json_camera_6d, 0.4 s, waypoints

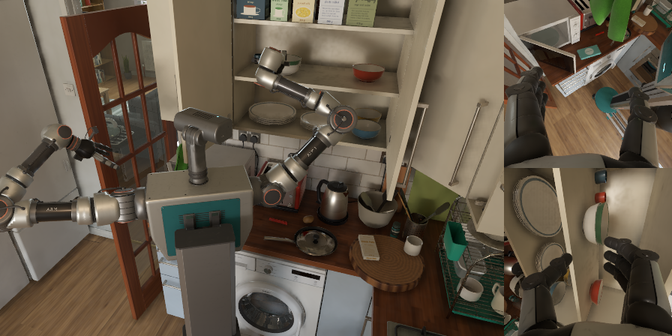R 116 -439 1539, 20 -16 97, 9 -98 -18, 49, tips 0 -34 145, 23 33 147, 0 33 147, -23 33 147. L -588 -33 1483, 63 39 67, 55 38 -74, 126, tips 0 76 145, 23 -74 147, 0 -74 147, -23 -74 147. Base. Camera 2225, 1 -86 -51
{"right": {"position": [0.116, -0.439, 1.539], "rotation": [-0.976, -0.123, 0.178, 0.090, -0.979, -0.183], "gripper": 0.049, "thumb": [0.000, -0.034, 0.145], "index": [0.023, 0.033, 0.147], "middle": [0.000, 0.033, 0.147], "ring": [-0.023, 0.033, 0.147]}, "left": {"position": [-0.588, -0.033, 1.483], "rotation": [0.544, -0.839, -0.026, 0.553, 0.382, -0.740], "gripper": 0.126, "thumb": [0.000, 0.076, 0.145], "index": [0.023, -0.074, 0.147], "middle": [0.000, -0.074, 0.147], "ring": [-0.023, -0.074, 0.147]}, "base": [0.000, 0.000, 0.000]}

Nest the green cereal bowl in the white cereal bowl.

{"right": {"position": [0.113, -0.433, 1.529], "rotation": [-0.976, -0.123, 0.178, 0.080, -0.970, -0.228], "gripper": 0.075, "thumb": [0.000, -0.047, 0.145], "index": [0.023, 0.046, 0.147], "middle": [0.000, 0.046, 0.147], "ring": [-0.023, 0.046, 0.147]}, "left": {"position": [-0.588, -0.033, 1.482], "rotation": [0.544, -0.839, -0.026, 0.554, 0.382, -0.740], "gripper": 0.126, "thumb": [0.000, 0.076, 0.145], "index": [0.023, -0.074, 0.147], "middle": [0.000, -0.074, 0.147], "ring": [-0.023, -0.074, 0.147]}, "base": [0.000, 0.000, 0.000]}
